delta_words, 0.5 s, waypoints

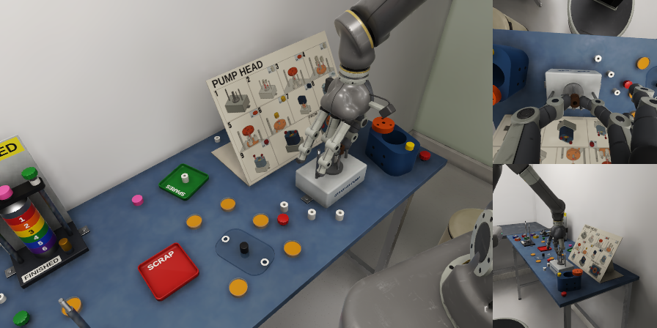R 188 556 655, -3 100 -2, -78 -4 -62, 12, tips 0 -19 174, 30 103 172, 0 17 177, -30 103 173. Base. Camera 703, -5 68 74, 100 7 0

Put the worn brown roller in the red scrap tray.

R left 58 up 52 near 32 close 12t500523489i500492504m500464481r500491503 B500500500
